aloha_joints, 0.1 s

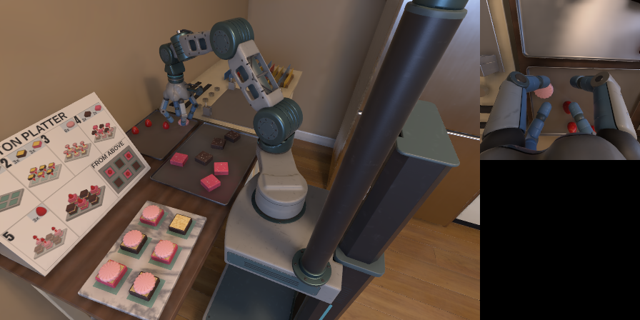R joints 67 -49 36 82 -1 62 -64, 556 -289 63, -1 1 -100, 69 72 0, 58, tips 0 -38 158, 38 0 158, 0 38 157, -38 0 157. Torso joints 578. Base. Camera 19 500 645, 24 -72 -66, -93 -36 5
[1.163, -0.851, 0.637, 1.431, -0.009, 1.081, -1.111, 0.36, 0.000, -0.038, 0.158, 0.038, 0.000, 0.158, 0.000, 0.038, 0.157, -0.038, 0.000, 0.157, 0.578, 0.000, 0.000, 0.000]

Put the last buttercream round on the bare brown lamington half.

[1.133, -0.768, 0.714, 1.332, 0.008, 1.101, -1.154, 0.36, 0.000, -0.038, 0.158, 0.039, 0.000, 0.157, 0.000, 0.039, 0.157, -0.038, 0.000, 0.157, 0.578, 0.000, 0.000, 0.000]
